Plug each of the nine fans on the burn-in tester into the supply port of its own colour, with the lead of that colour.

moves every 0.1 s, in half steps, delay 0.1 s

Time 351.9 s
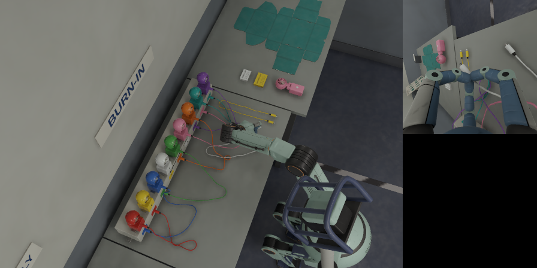C563 R553935478554565554438574473001t500494630i509504633m491504633e589867401

R502464502514470483500
R502466502514470483500
R502466502514470481500
R504466500514470481500
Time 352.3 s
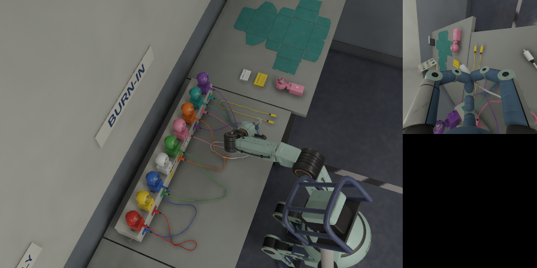C563 R554928479548554570452582469001t500494630i509504633m491504633e595863396

R502466502514472481500
R502464502514472481500
R504464502516472482500
R504462502516472482500
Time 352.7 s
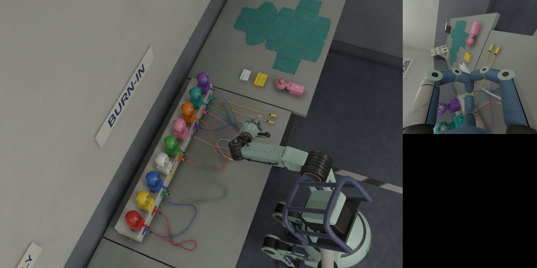C563 R554920480537539584471591470001t500494630i509504633m491504633e602860392

R504460504516474482500
R504456504516474480500
R504454502518474480500
R504450502520474480500
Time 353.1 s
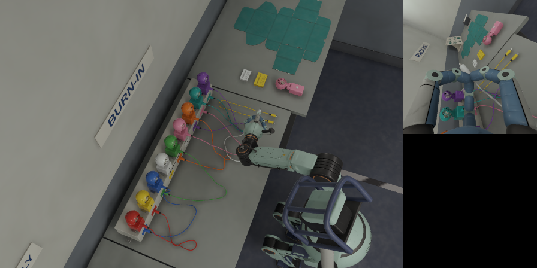C563 R554910481524523594491597478001t500494630i509504633m491504633e610858388

R506444505520476480500
R505436507522478480500
R506426505526480483500
R504418504526482485500
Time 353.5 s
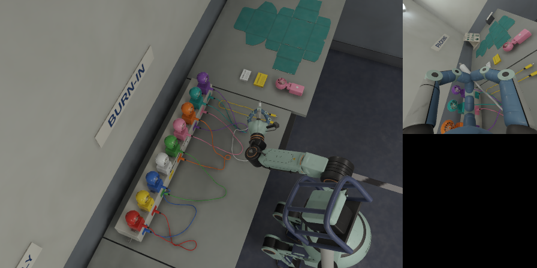C563 R555894483508502600509600497001t500494630i509504633m491504633e619856383

R504406504527484487500
R504398504529486489500
R504396502527492495500
R502396502524496500500
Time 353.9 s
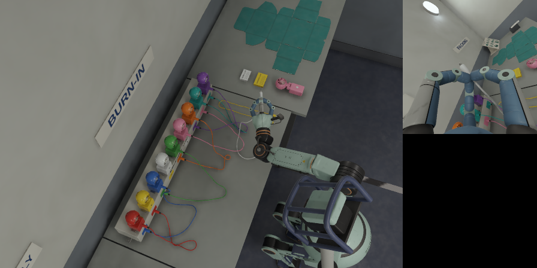C563 R555871484499483598514597517001t500494630i509504633m491504633e626855378

R502396502521498510500
R502396502518498518500
R500412500514500518500
R500428500511500515500
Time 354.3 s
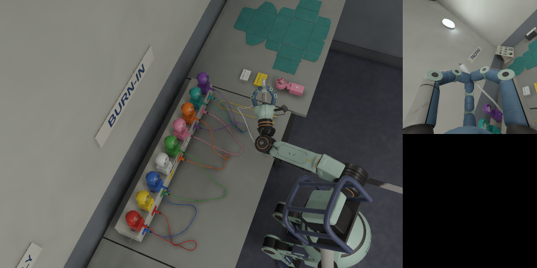C563 R555850484501471596503596529001t500494630i509504633m491504633e627855376

R500460500507500509500
R500486500
hold
hold
